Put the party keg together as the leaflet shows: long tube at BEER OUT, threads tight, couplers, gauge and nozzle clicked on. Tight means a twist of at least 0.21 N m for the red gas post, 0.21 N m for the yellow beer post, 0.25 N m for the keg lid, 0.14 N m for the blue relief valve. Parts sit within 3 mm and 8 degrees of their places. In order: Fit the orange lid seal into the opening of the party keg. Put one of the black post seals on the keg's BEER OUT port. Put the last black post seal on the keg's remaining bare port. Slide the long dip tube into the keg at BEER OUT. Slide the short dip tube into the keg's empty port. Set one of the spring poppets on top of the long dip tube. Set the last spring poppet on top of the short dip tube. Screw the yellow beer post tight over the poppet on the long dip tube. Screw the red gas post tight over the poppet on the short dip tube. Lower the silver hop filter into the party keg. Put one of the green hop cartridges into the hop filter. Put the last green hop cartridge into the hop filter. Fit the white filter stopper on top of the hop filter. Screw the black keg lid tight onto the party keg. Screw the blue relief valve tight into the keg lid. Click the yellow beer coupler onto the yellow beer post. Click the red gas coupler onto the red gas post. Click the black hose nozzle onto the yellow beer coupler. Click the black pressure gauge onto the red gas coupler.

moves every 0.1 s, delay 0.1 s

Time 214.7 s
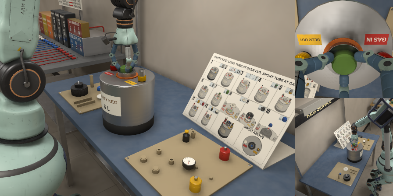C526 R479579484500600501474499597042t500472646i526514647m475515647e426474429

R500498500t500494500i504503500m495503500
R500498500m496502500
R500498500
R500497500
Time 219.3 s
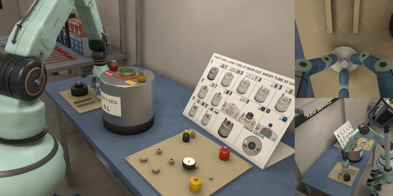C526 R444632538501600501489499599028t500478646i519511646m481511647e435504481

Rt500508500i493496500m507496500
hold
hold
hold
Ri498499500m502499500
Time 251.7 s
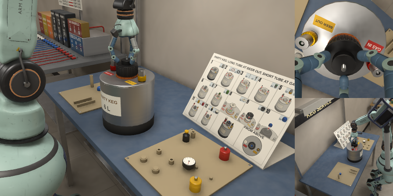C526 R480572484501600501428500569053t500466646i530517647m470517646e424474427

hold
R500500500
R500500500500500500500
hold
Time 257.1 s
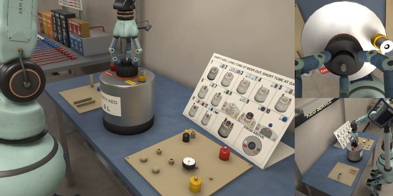C526 R480572484501600501502501400052t500466647i529517646m471517646e424474428

R500500500500442500500
R500500500500443500500
R500500500500443500500
R500500500500443500500
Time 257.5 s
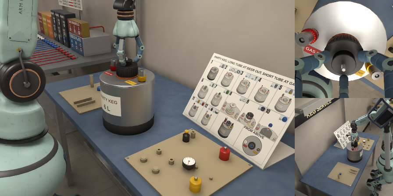C526 R480572484501600500577500437052t500466647i529517646m470517647e424474428

R500500500500443500500
R500500500501443500500
R500500500500442500500
R500500500500444500500
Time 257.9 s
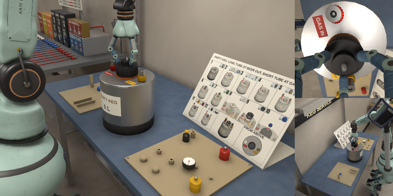C526 R480572484501600501598499519052t500466647i529517646m470517647e424474428

R500500500500444500500
R500500500500442500500
R500500500500442500500
R500500500500443500500
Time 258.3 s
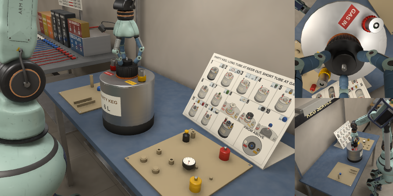C526 R480572484501600501550499587052t500466647i529517646m470517647e424474428

R500500500500443500500
R500500500500443500500
R500500500500444500500
R500500500500443499500
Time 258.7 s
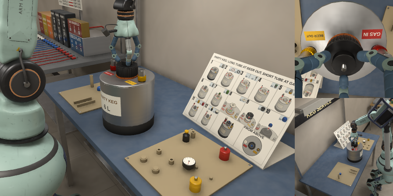C526 R480572484500600501466499594052t500466647i529517646m470517647e424474428

R500500500500447499500
R500500500500467500500
hold
hold
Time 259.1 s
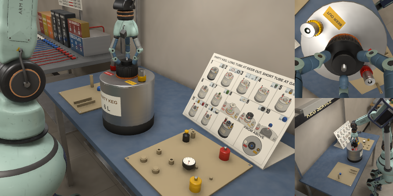C526 R480572484501600500413500549052t500466647i529517646m470517647e424474428

hold
R500500500500500500500t500511500i491494501m505497500
hold
Rt500506500i496497500m505497500
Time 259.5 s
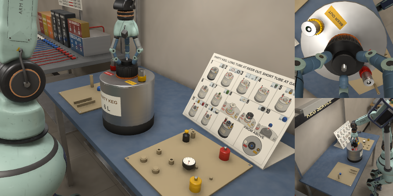C526 R480572484500600500412500548045t500471647i526515647m472516647e424474428

Rt500500499m505497499
Rt500505498i494496497
Rt500511496i486492495m510494496
Rt500515495i482490493m514492494
hold
R500499501500512500500i484490493
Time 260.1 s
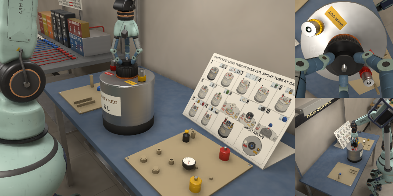C526 R480572484500600500412500548038t500474647i523514647m475514647e424474428

R500499501500534500500
R500500500500550500500
R500500500500555500500t500515494i482490492m514491493
R500499500500554500500t500516494i480489491m516489492
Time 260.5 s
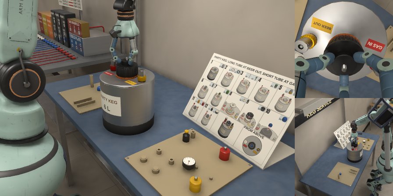C526 R480573484501600500450500586038t500474647i524513647m476514647e424474428

R500499501500555500500t500518493i478487489m518488491
R500500501500554500500
R500499500500554500500
R500499500500555500500
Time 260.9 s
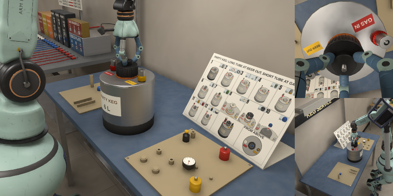C526 R480573484500600500530500596038t500474647i524513647m477514646e424474428

R500500500500555500500
R500499500500554500500
R501499500500554500500
R501500500500554500500
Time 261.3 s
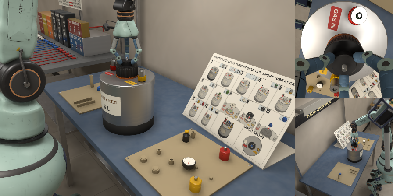C526 R480573484500600500590500543038t500474647i524513647m477514646e424474428

R500499500500555500500
R500499500500554500500
R501500500500554500500
R500499500500542500500
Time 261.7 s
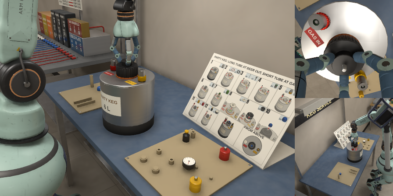C526 R480573484500600501593500462037t500474647i524513647m477514646e424474428

R500499500500521500500i478489490m517488491
Rt500515494i481490492m514489493
Rt500513495i484492493m511491494
Rt500514495i483491493m512490494
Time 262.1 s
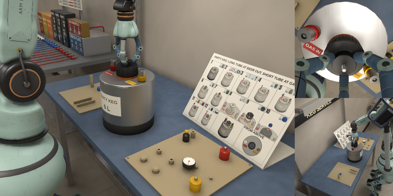C526 R480573484500600501578500437038t500474647i524513647m476514646e424474428

Rt500515494i481489492m515489493
Rt500517493i479488490m517488491
R500499499t500518493m518488491
Rt500513495i484491493m512491494
hold
Rt500515494i482490492m514490493
Rt500516493i480489491m516489492
R500498499500503500500t500520491i476486487m521486489
R500498499500519500500t500524489i472483484m525484486
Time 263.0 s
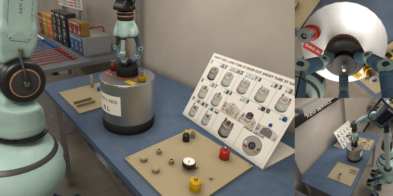C526 R480573484500600501578500438038t500474647i523513647m476513646e424474428

R500499499499537500500i471483483m525483485
R500499499499545500500
R500498499500543500500i471485484m524484486
R500498499500527500500
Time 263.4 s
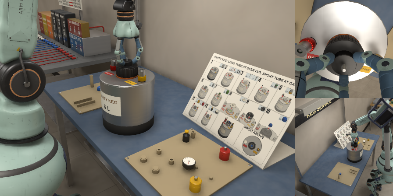C526 R480573484501600501542500409037t500474647i524512647m477513646e424474428

Rm522483487
Rt501523490i470488485m520482488
hold
R501498499500502500500t501522490i471490486m518482488
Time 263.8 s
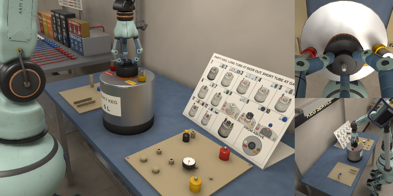C526 R480573484501600501520501402037t500474647i525510647m479515646e424474428

R501498499500507500500
R501498500500511500500t501521491i471491487m517482489
R501498500500508500500
R501498499500504500500t501521491m516480489
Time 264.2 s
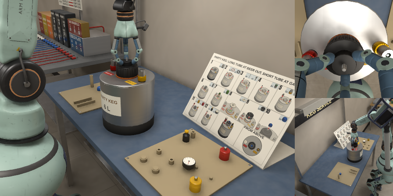C526 R480573484501600501511501401037t500474647i525510647m479515646e424474428

Rt501521491i471493487
Rt501521491i471494487m515479489
Rt501516494i480492492m514488493
Rt500505498i492498498m504494498
Rt500499500i501500500m499500500
R501497500t500497500i502502500m497501500
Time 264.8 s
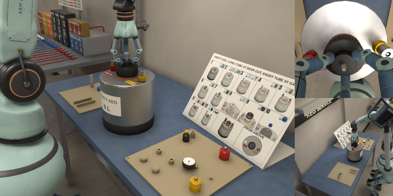C526 R480573484501600501510501400038t500473647i526509647m479516647e424474428

R500497500t500496500i504503500m496502500
R500498500t500494499i505506499m493502499
R500497500i503506500m494501500
R500493500t500498500m496500500
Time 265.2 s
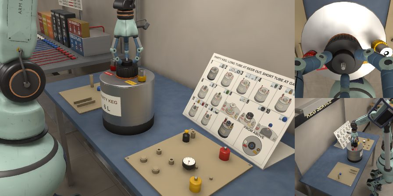C526 R480572484501600501509501400049t500467647i530513647m473518646e424474427

R499487500i499502500
R498480503
R496478508
R489483521500499500500
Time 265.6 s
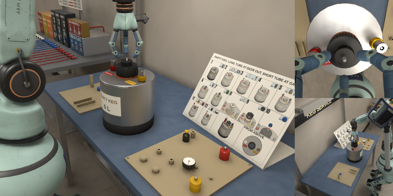C526 R480565485501600501509501400052t500466647i530517647m471518646e422473426

R482492533500496500500
R477502541500487501500
R476509544500477501500
R476514544500466500500
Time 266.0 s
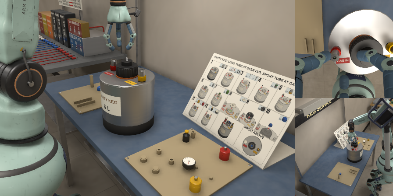C526 R471563500501600500523500403052t500466647i530517647m471517646e424474429

R476517542500457500500
R478518539501452501500
R481518536501450501500
R483518532501450500500
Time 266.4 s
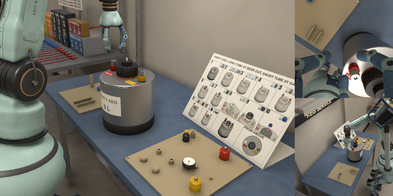C526 R461570518501600500577499436052t500466647i530517647m471517646e429477441

R483519530501449500500
R484519528501449501500
R485520527500449501500
R485520527500449500500
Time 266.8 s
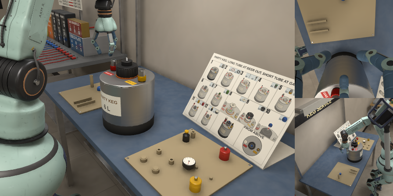C526 R453578531500600500600499509052t500466647i530517647m471517646e430482452

R486521526501450500500
R486522525501450501500
R486523525500450501500
R486525525500450500500
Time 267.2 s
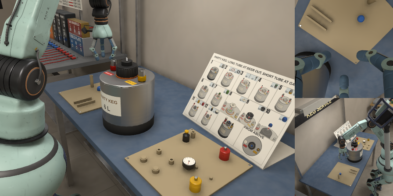C526 R447587542500600500566500575052t500466647i530517647m471517646e431488463

R486528525501450500500
R486532525501450500500
R486537525501452500500
R486543524501456500500
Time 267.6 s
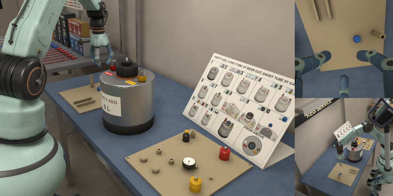C526 R441600553501600500496500600052t500466647i530517647m471517646e430496475

R488546521500463500500
R491546515500475500500
R495543509501486500500
R498532503
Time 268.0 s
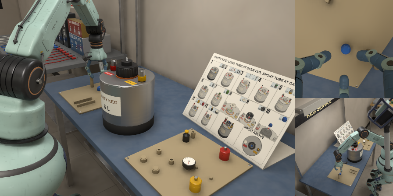C526 R436620561501600500450501587052t500466647i530517647m471517646e429509488

R500519501501499500500
R500509500
hold
hold
